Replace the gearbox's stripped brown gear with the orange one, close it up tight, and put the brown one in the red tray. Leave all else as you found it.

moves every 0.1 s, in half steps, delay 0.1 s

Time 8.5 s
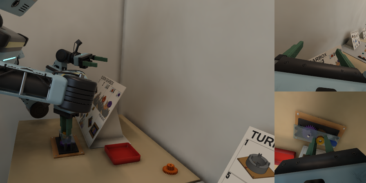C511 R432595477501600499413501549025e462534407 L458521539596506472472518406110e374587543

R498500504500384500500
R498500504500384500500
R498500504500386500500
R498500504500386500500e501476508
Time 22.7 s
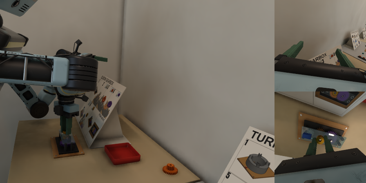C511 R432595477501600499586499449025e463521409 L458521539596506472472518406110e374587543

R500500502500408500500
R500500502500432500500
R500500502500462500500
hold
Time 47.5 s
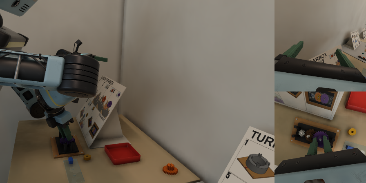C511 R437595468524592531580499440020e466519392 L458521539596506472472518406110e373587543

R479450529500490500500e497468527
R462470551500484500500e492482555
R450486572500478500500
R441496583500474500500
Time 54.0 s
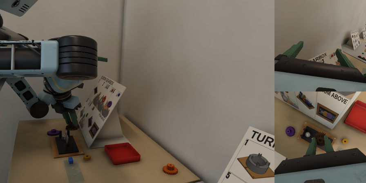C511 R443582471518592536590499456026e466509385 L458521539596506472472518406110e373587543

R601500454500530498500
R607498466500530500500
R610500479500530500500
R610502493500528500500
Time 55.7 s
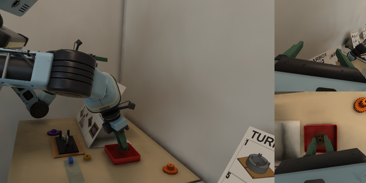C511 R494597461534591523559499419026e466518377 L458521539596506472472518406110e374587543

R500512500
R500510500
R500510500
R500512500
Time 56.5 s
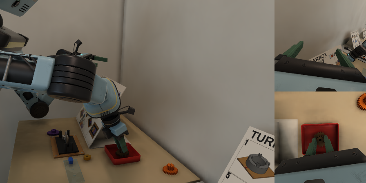C511 R494602461534591523559499419026e466521378 L458521539596506472472518406110e374587543

R500510500
R500510500
R500500500
hold
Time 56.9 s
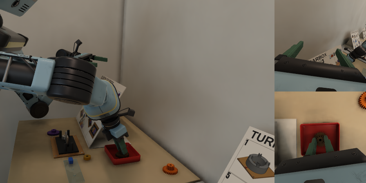C511 R494603461534591523559499419026e466522378 L458521539596506472472518406110e374587543

hold
hold
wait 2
R500500500500502500511
hold
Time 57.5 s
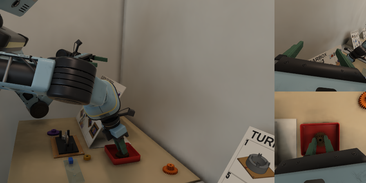C511 R494603461534591523559499419026e466522378 L458521539596506472472518406110e374587543

hold
hold
R500492500
R500478500
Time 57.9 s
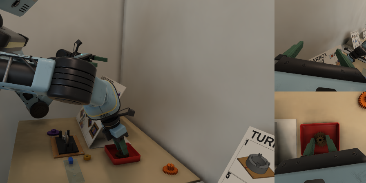C511 R494603461534591523558499419037e466522378 L458521539596506472472518406110e374587543

R509464495
R528454485500504500500
R549456474500508500500
R569474468502510500500
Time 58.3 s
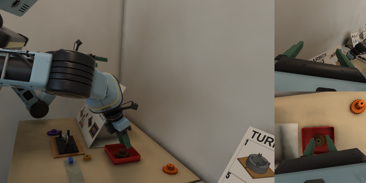C511 R498595459534591522557499418037e466518376 L458521539596506472472518406110e374587543

R582492460502512498500
R586500458500514498500
R589500455500514498500
R589500455502514498500
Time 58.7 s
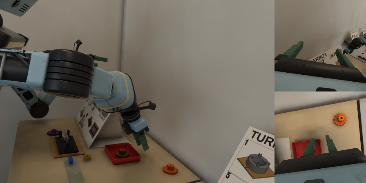C511 R516593451537591519549498413037e466518373 L458521539596506472472518406110e374587543

R587500456502514498500
R580498461500512498500
R569504468500510498500
R552516476500508498500
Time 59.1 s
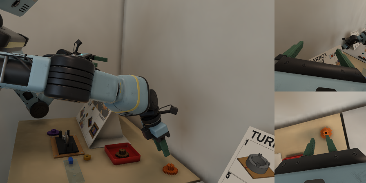C511 R534593442540590516540498409037e466520374 L458521539596506472472518406110e374587543

R532524484500506498500
R513526492
R504518498
R500510500500500500500
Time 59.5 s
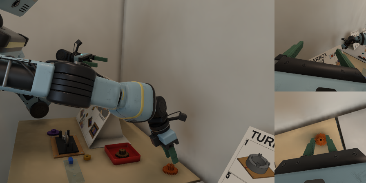C511 R540598439541590515537498407037e466524378 L458521539596506472472518406110e374587543

hold
hold
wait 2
R496512500
R494524501
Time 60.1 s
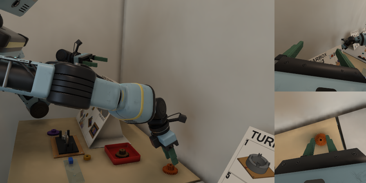C511 R540598439541590515537498407037e466525378 L458521539596506472472518406110e374587543

R496528500
R500522500
R500516500
hold
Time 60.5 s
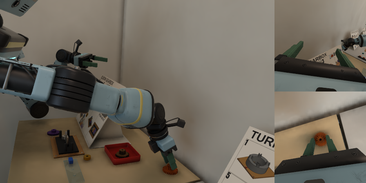C511 R539604439541590515537498407037e466528379 L458521539596506472472518406110e374587543

hold
R500498500500500500483
hold
hold
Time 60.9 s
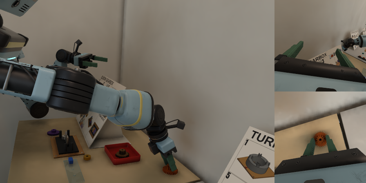C511 R539604439541590515537498407030e466528379 L458521539596506472472518406110e374587543

hold
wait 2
R500484500
R500464500
R498438500
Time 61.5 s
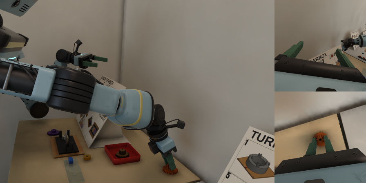C511 R539603439541590515537498407026e466527379 L458521539596506472472518406110e374587543

R492422501500498500500e502450480
R472418505500494500500e498444468
R447430512500490502500e496450462
R423456517500486502500
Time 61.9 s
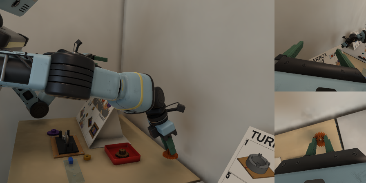C511 R535586440541590516540498408026e466515371 L458521539596506472472518406110e374587543

R408478523500482500500
R400494524500480500500
R396500524500480502500
R397500528500480502500
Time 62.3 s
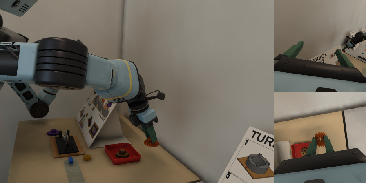C511 R518581444539590521550498413026e464512365 L458521539596506472472518406110e374587543

R399502530500480500500
R399502534498478500500
R401502534498478502500e501488510
R400500538500480502500
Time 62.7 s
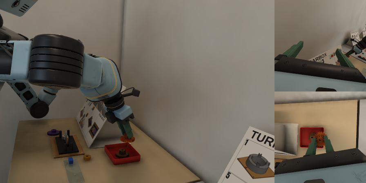C511 R496581450535590526563498422026e463511362 L458521539596506472472518406110e374587543

R400500540500480502500
R402504540500480502500
R404500541500480500500
R404500543500480500500
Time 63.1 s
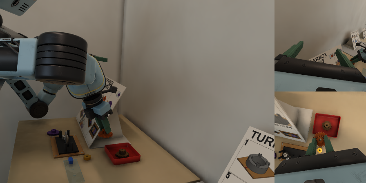C511 R474581458530590531574499433026e464509367 L458521539596506472472518406110e373586542

R404500543500480500500
R405500545500480500500e507498564
R405500545500480502500e504496570
R411500545500480502500
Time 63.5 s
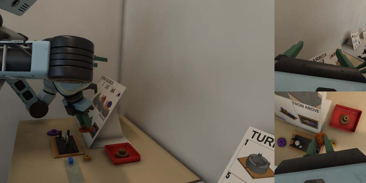C511 R453581467525590535583499444026e466510379 L458521539596506472472518406110e373587542

R418502542500482500500
R435510534500486500500
R452518524500490500500
R473524513
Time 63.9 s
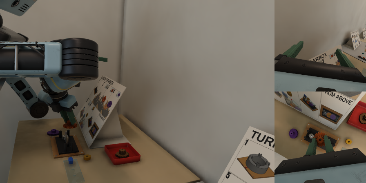C511 R436582476520590538590499456026e466511393 L458521539596506472472518406110e373587542

R491524505500498502500
R500514500
hold
hold
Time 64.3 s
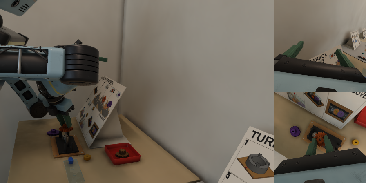C511 R433586478518590538591499458026e466515396 L458521539596506472472518406110e373587542

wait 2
R500502500
R500504500502498498500
R500504500
R500506500502500500500
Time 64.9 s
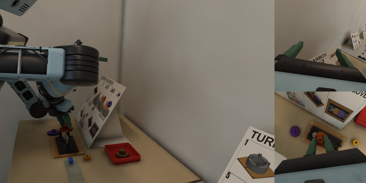C511 R432587478519590539591499458026e466515396 L458521539596506472472518406110e373587542

R500508500
R500510500
R500510500
R500512500
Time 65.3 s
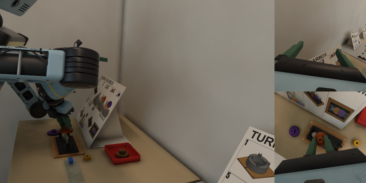C511 R433589478519590540591499458026e466516396 L458521539596506472472518406110e373587542

R500512500
R500512500
R500512500
R500512500
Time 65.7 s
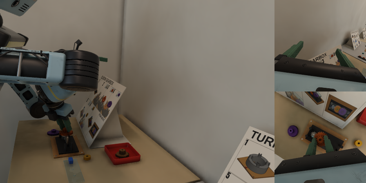C511 R432591478519590540591499458026e466518396 L458521539596506472472518406110e373587542

R500510500
R500510500
R500512500
R500512500
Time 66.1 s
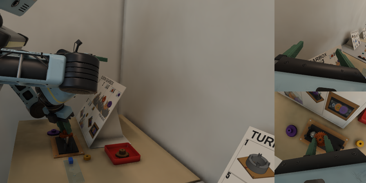C511 R433594478519590540591499458026e466521396 L458521539596506472472518406110e373587542

R500510500
R500510500
R500512500
R500512500
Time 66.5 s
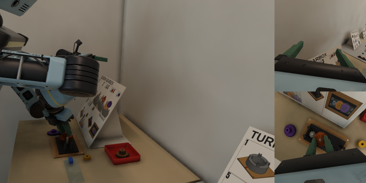C511 R432596478519590540591499458026e466522397 L458521539596506472472518406110e373587542

R500512500
R500512500
R500512500
R500510500
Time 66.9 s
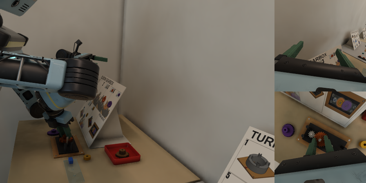C511 R432599478519590540591499458026e465524397 L458521539596506472472518406110e373587542

R500510500
R500508500
hold
hold
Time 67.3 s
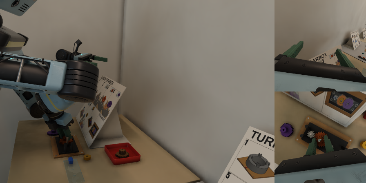C511 R432600478519590540591499458026e465525397 L458521539596506472472518406110e373587542

R500500500
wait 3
R500500500500500500511
hold
hold
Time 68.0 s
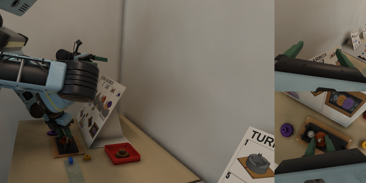C511 R432600478519590540591499458037e465525397 L458521539596506472472518406110e373587542

hold
R500498500
R500486500
R500470500500500500496
R500452500
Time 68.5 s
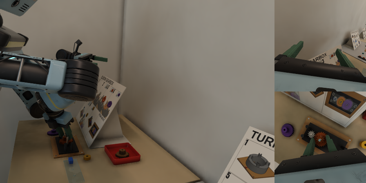C511 R432598478519590540591499458035e465524397 L458521539596506472472518406110e373587542

R498442504
R484448520498494500500
R468462540498490500500
R453480560496488500500
